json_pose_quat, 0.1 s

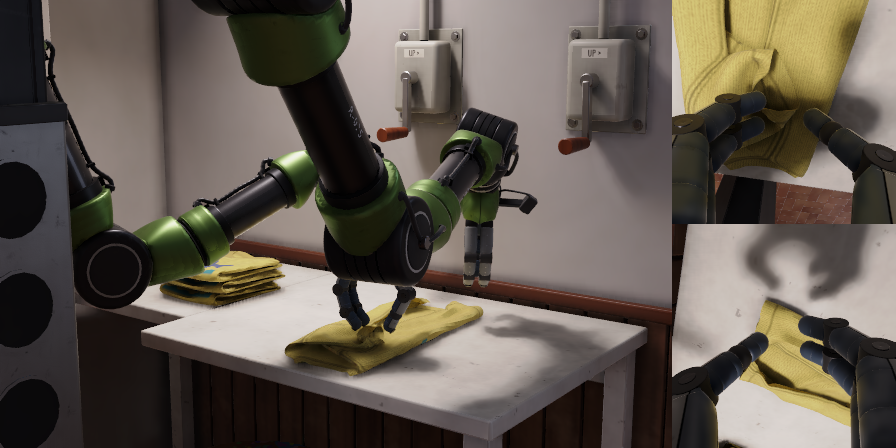R 712 -60 80, 8 8 -99, -83 -55 -11, 24, tips 0 -21 145, 12 20 147, -12 20 147. L 504 -23 46, 0 0 -100, 14 -99 0, 30, tips 0 24 146, 12 -23 147, -12 -23 147. Base. Camera -561 -830 431, 76 62 -18, 63 -77 -1
{"right": {"position": [0.712, -0.060, 0.080], "rotation": [0.056, -0.880, 0.471, -0.015], "gripper": 0.024, "thumb": [0.000, -0.021, 0.145], "index": [0.012, 0.020, 0.147], "middle": [-0.012, 0.020, 0.147]}, "left": {"position": [0.504, -0.023, 0.046], "rotation": [0.001, 0.998, 0.070, 0.000], "gripper": 0.030, "thumb": [0.000, 0.024, 0.146], "index": [0.012, -0.023, 0.147], "middle": [-0.012, -0.023, 0.147]}, "base": [0.000, 0.000, 0.000]}

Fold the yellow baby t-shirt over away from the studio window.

{"right": {"position": [0.715, -0.058, 0.078], "rotation": [0.055, -0.878, 0.475, -0.015], "gripper": 0.025, "middle": [-0.012, 0.021, 0.147]}, "left": {"position": [0.526, -0.008, 0.055], "rotation": [0.009, 0.992, 0.129, -0.001], "gripper": 0.029, "index": [0.012, -0.022, 0.147], "middle": [-0.012, -0.022, 0.147]}}
